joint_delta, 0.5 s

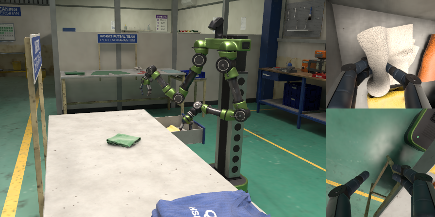R joints 30 20 119 -18 -102 -161, 484 -488 903, 0 0 -100, -53 85 0, 50, tips 0 -34 145, 12 33 146, -12 33 147. L joints -48 -28 126 -39 -66 -126, 320 70 680, 16 0 -99, 99 0 16, 7, tips 0 12 143, 12 -12 145, -12 -13 146. Torso joints 488. Base. Camera 1231 2202 1441, -31 -92 -23, -95 32 1

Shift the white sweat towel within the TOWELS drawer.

R500500500500500500499t500500500i500501500m500501500 L508503488512503498493t500481490i500515493m500518493 B500500500
